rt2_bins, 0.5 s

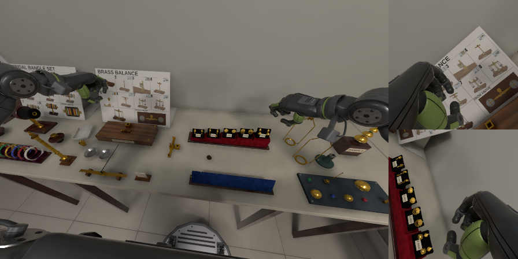R 492 -263 228, 38 -2 -93, 65 72 25, 5, tips 18 32 107, 18 62 108, 6 43 74, -10 40 66, -21 39 60. L 502 411 270, 37 -7 -93, -91 17 -37, 6, tips 18 -32 106, 18 -63 108, 6 -43 74, -10 -40 66, -22 -40 59. Base. Camera 100 9 554, 68 8 -73, 11 -99 0

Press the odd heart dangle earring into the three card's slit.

0 126 119 130 130 128 120 241 128 128 128 128 128 128 128 128 128 128 128 128 128 128 128 128 128 128 128 128 128 239 128 128 128 128 128 128 128 128 128 128 128 128 128 128 128 128 128 128
